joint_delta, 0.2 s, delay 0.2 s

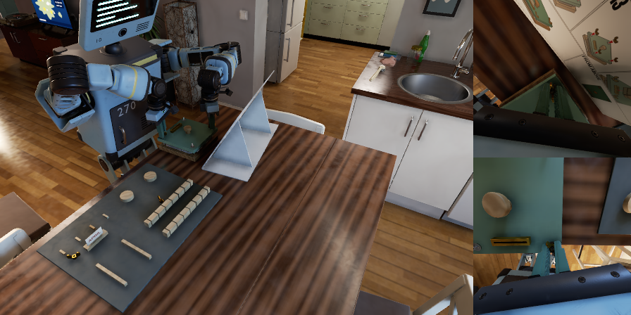R joints 139 17 -115 125 -63 61 74, 287 -44 79, 0 0 -100, 32 -95 -1, 10. L joints 109 33 -90 108 98 -92 -55, 414 119 79, 0 0 -100, 77 -64 0, 10. Torso joints 507. Base. Camera 1129 -713 780, -45 64 -63, 82 57 0

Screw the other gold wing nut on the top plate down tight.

R568458435498565431931497 L477501526502488483005497 B500500500
